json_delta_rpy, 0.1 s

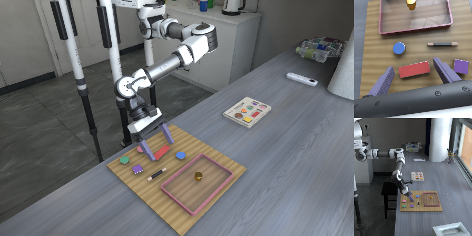R 552 -522 817, 56 -11 -82, -20 -98 -1, 87. Base. Camera 838 -1024 1362, -34 73 -59, 91 42 0

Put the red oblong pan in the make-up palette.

{"arm": {"position": {"x": -0.1, "y": -0.2, "z": -2.0}, "rotation": {"roll": -0.2, "pitch": -0.1, "yaw": 0.2}}}
